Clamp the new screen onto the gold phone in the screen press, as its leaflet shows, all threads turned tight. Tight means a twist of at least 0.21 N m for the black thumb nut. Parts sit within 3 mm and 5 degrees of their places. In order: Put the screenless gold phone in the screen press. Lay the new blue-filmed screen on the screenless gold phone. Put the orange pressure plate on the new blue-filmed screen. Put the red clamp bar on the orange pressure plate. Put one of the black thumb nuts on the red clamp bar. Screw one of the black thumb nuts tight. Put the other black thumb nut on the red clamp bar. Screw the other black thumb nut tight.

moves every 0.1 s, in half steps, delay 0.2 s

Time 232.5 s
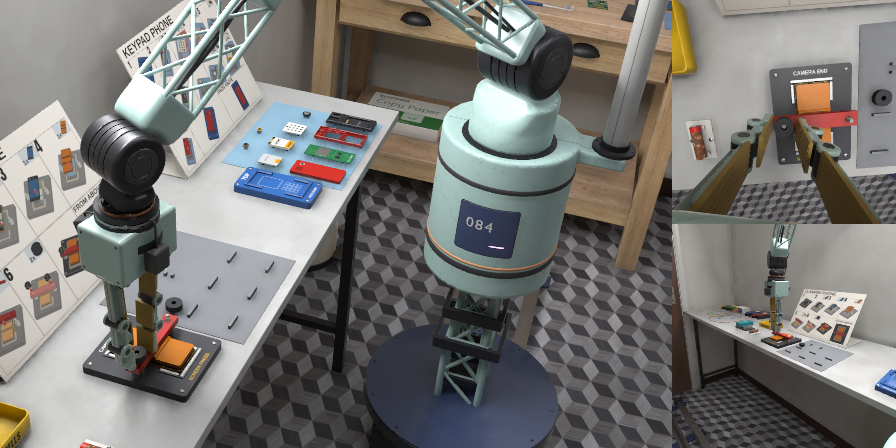C535 R440749523500600500552500585031e509594587

hold
R500500500500500500492
hold
hold
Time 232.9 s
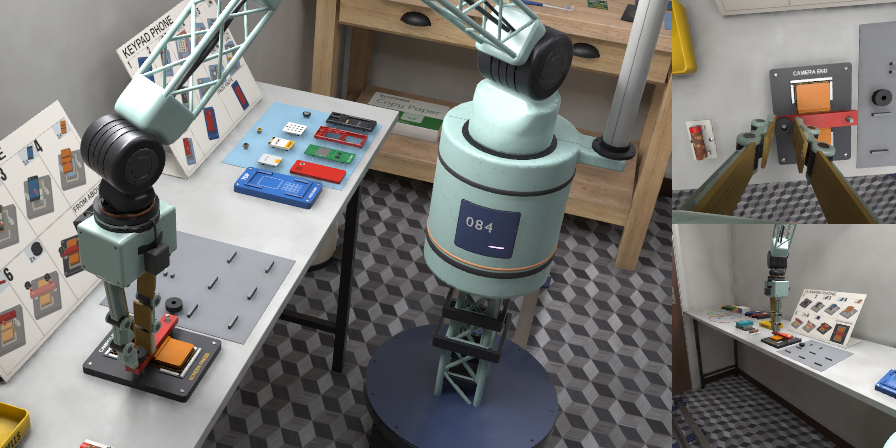C535 R440749523500600500552500585027e509594587

R500500500500534500504
R500500500500568500500
R500500500500578500500
R500500500500578500500
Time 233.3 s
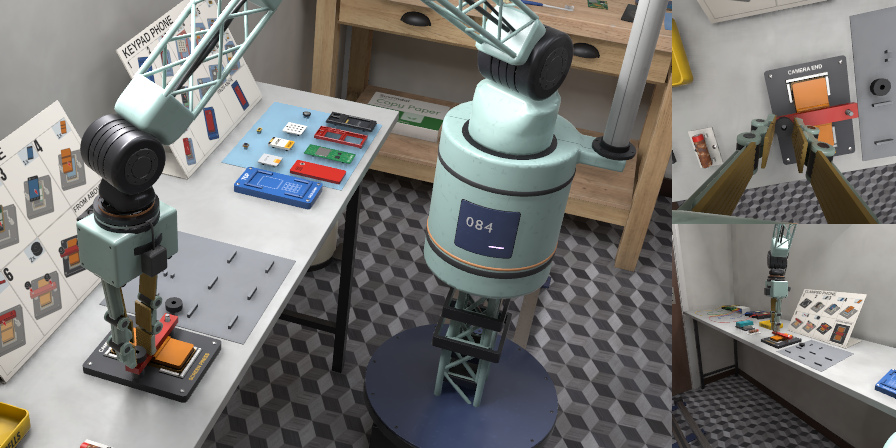C535 R440749523500600500572500569027e509594587

R500500500500578500500
R500500500500578500500
R501500502500578500500
R501500502500578500500
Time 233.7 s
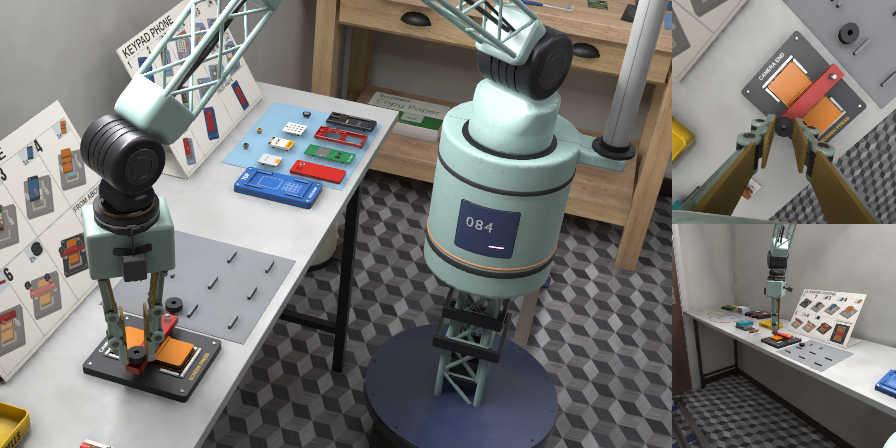C535 R440749523500600500599500516027e509594587

R500500500500578500500
R500500500500578500500
R500500500500578500500
R501500502500578500500
